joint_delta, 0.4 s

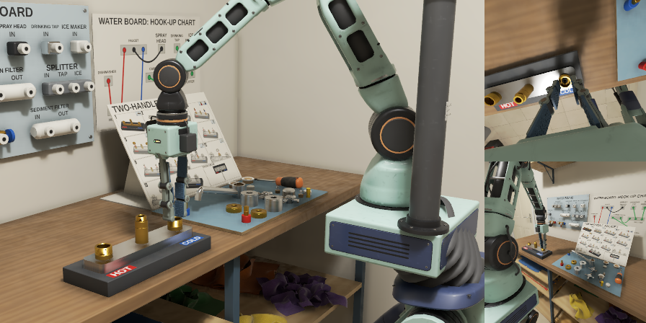R joints -26 23 6 109 -3 48 33, 417 234 91, -1 -1 -100, 1 -100 0, 27. Torso joints 271. Base. Camera -403 1182 467, 55 -81 -21, -82 -57 1

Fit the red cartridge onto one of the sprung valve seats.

R534448497525509526454494 B500500500
